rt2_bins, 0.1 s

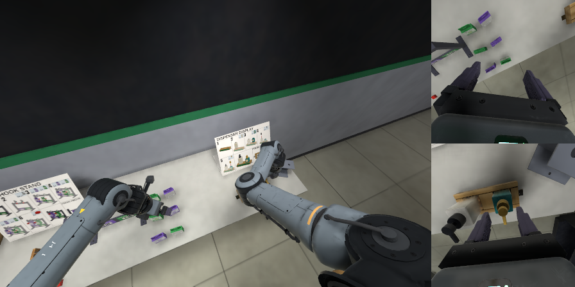R 316 -572 159, 0 0 -100, -39 -92 0, 56. L 524 -9 345, 8 -17 -98, -86 -51 2, 94. Base. Camera 215 -52 1027, 46 -43 -78, -68 -73 0

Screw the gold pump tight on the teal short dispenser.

0 129 128 145 128 128 128 0 128 128 128 128 128 128 0 128 128 128
